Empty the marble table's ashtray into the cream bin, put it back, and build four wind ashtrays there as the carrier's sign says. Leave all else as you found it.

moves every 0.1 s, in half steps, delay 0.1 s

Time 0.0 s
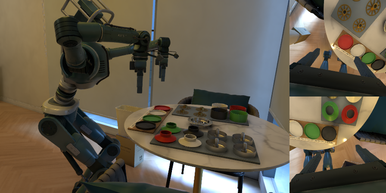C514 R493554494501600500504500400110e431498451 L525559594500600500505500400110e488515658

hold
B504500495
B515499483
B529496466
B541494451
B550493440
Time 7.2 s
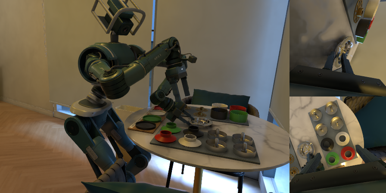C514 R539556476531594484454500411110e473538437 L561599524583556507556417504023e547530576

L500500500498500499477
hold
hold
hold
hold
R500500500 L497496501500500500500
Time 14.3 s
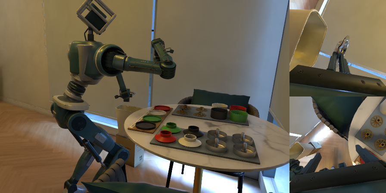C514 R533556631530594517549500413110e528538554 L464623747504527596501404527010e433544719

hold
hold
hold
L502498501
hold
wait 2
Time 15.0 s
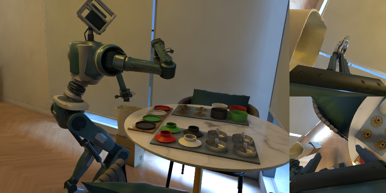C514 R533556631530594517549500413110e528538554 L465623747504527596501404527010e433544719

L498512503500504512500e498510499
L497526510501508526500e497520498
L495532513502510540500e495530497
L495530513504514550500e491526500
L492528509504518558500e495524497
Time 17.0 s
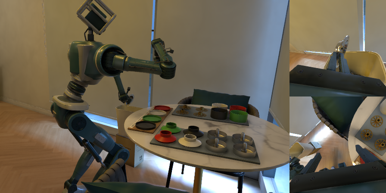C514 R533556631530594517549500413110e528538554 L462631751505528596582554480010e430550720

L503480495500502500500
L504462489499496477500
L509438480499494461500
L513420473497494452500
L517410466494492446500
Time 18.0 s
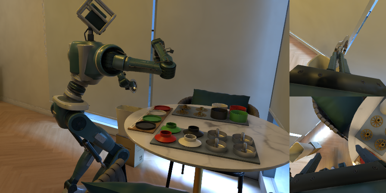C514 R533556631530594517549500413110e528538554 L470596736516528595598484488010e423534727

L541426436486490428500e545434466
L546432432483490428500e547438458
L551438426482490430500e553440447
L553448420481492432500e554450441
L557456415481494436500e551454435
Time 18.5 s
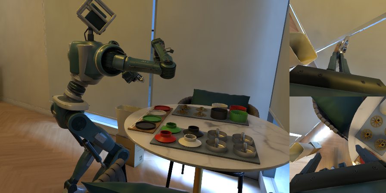C514 R533556631530594517549500413110e529538555 L482578718526528592567426503010e434517718

L558464414479496440500e551462427
L558474414480496447500e549464418
L556482417481496452500e545470417
L547490430484498459500e533492438
L536496449488498468500
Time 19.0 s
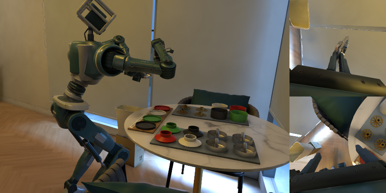C514 R533556631530594517549500413110e528538554 L498570695537528589522405521010e447507697

L519500474492498482500
hold
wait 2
L500500500
hold
B501499498
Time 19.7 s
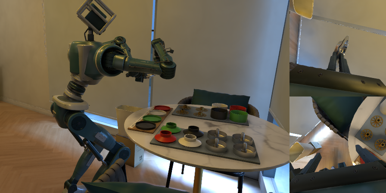C514 R533556631530594517549500413110e528538555 L501570690539528588510404526010e450509693

B503497491
B505493481
B507489470
B510485461
B513482453
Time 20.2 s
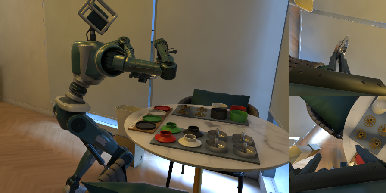C514 R538556621531594515543500409110e529538547 L511570682545528585512404525010e458509689

B514480445
B516477437
B517475431
B518473427
B519471424
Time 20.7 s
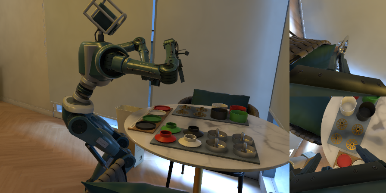C514 R552556585534594507521500402110e526538517 L539570651563528573518404521010e488509672

B519470422
B519470420
B520470420
B520471422
B519472425
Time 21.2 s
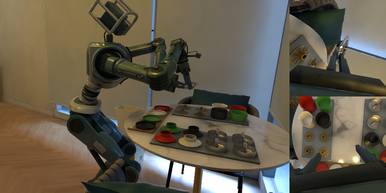C514 R557556536535594497491500400110e512538479 L564570602581528551523404515010e521509637

B517473428
B516475433
B515478441
B513481448
B511484457
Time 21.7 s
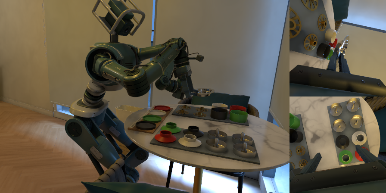C514 R549556494533594488466500406110e491538449 L573570557592528529526404509010e540509600

B509487465
B507491475
B504495485
hold
hold
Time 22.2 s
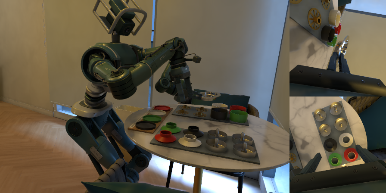C514 R543556478531594485457500410110e479538438 L573570538594528519527404506010e546509582

hold
hold
hold
L487502483500502500500
L474508465499506502500
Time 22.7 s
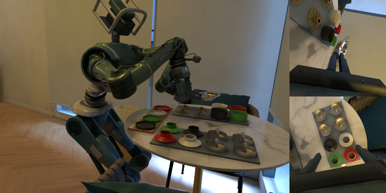C514 R543556479531594485457500410110e479538438 L573570539594528519527404506010e546509582

L462524449501510503500
L455540442501514503500
L461552448498514503500
L472560461499512506500
L484564479499506513500
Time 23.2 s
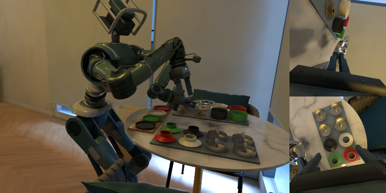C514 R543556479531594485457500410110e479538438 L563579525595531510530405504010e541516572

L492566493497502521500
L497564501497500526500
L497558501498500529510
L496544500500500525504
L498530499498500520512
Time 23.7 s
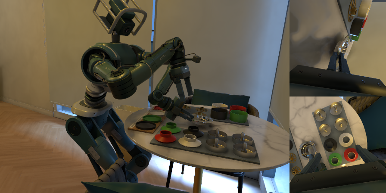C514 R543556479531594485457500410110e479538438 L561596523586550507550414505014e543525572

L501516498499500511500
L502506501
L497500501
L493496501
L482486499
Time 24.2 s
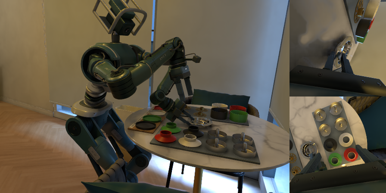C514 R543556479531594485457500410110e479538438 L561599523583556507556417505022e545526574

L471476498
L461466496
L462460499500502500509
L491466508503508506500
L527472518508514514527
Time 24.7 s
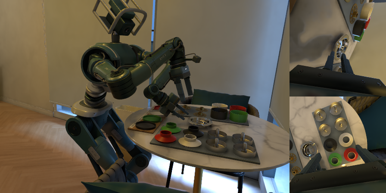C514 R543556479531594485457500410110e479538438 L553591523582557506556418504027e543523572

L556470527512524523500
L568464534515532529529
L571462538517538535500
L567466536519540536530
L565468535519540536500
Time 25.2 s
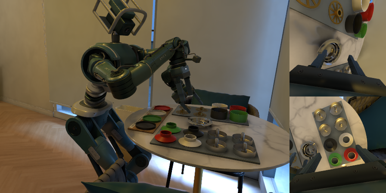C514 R543556479531594485457500410110e479538438 L568582532565576494573436477071e552511596

L565470535519538536528
L564472537517540535500
L563474538517540535500
L567476540519540536500
L568480543519540536500
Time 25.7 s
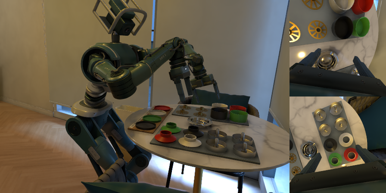C514 R543556479531594485457500410110e479538438 L586575542533594490575468441103e555509619

L571488545520540534500
L575496545517538530500
L563508538513530526500
L545514530511520518500
L525510517505512507500
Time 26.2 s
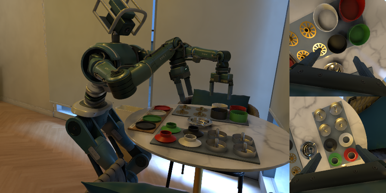C514 R543556479531594485457500410110e479538438 L604573553502600499557498418103e556516614

L509504505502504501500
hold
hold
hold
hold
L501500503
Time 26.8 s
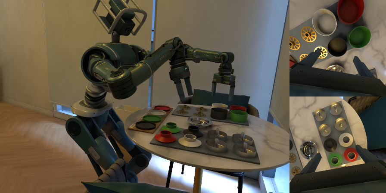C514 R543556479531594485457500410110e479538438 L605574554500600500554500416103e557517611

hold
hold
hold
R513514489502500504488e497496498 L498510499
R528530475505502507460e497492498 L498522499
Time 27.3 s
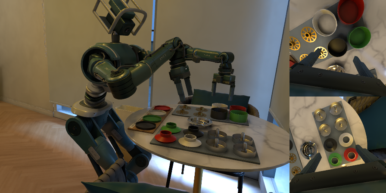C514 R544556479531594485457500410110e479538438 L606575555500600500554500416103e557517611

R543548460506502513460e505504503 L498534499
R555558451508502518460e519516511 L498540499
R564566444510502522460e531518518 L498548499
R567570439510504522460e543514525 L497554501
R566566441510504522461 L498554499
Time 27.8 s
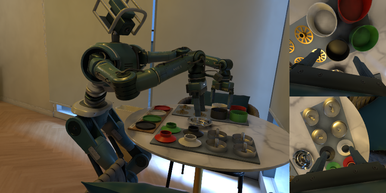C514 R558571466515599493455500411066e482540440 L605585555500600500554500416103e557522612

R560556447508502518500 L498548499
R551544455506502513500 L500538500
R538530466504502509500 L500528500500500500479
R522514482 L500516500
R507504495
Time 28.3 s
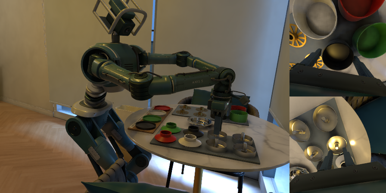C514 R571584455500600500453500412031e496542449 L605596554500600500554500416096e558528611

hold
hold
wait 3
L500496500
L497478498
L488456493
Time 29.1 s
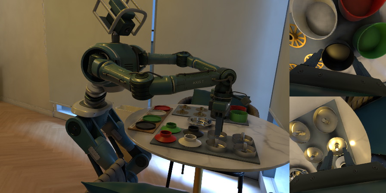C514 R571584455500600500453500412031e496542450 L605596555500600500554500416089e558528611

L462444483
L432442470
L408454459
L395472454e495462497
L392486452e494472490
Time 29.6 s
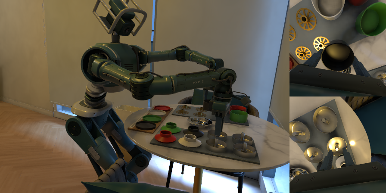C514 R571584455500600500453500412031e496542450 L588583547501600500554500416089e557519614

L390492451e496482479
L390498451e495488472
L388502450e494490462
L388508450e492492454
L390510451e488490445
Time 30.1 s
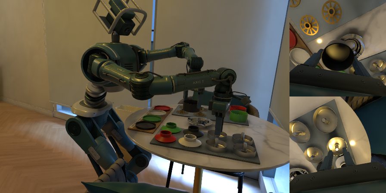C514 R571584455500600500453500412031e496541450 L558582533500600500554500416089e556514608

L390510451
L392512452
L390514451
L392516452
L398518453
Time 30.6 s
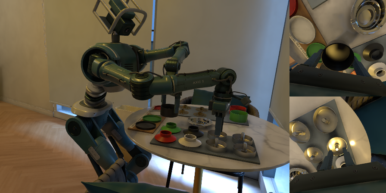C514 R571584455500600500453500412031e496541450 L529585520500600500554500416089e551512591

L406516458
L427512467
L447510477
L470506488
hold
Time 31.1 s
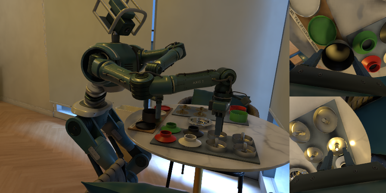C514 R571584455500600500453500412031e496541450 L508589511500600500554500416089e543514575

hold
hold
hold
R498516503 L487502490
R498534508 L475508483
R499542506 L473514482
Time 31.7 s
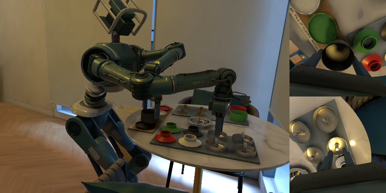C514 R571585455500600500453500412031e496542450 L507589510500600500554500416089e542515573

R500540504 L482518487
R499534502 L491520495
R500524500500500500477 L498520499
R500512500 L500518500
L500516500500500500511
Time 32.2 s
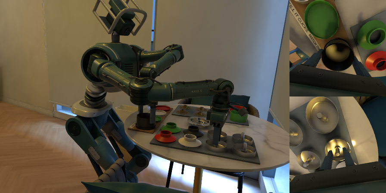C514 R571595456500600500453500412029e495547451 L503594507500600500554500416089e539517569

hold
hold
hold
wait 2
R500496500 L500496500
R500476500 L500476500
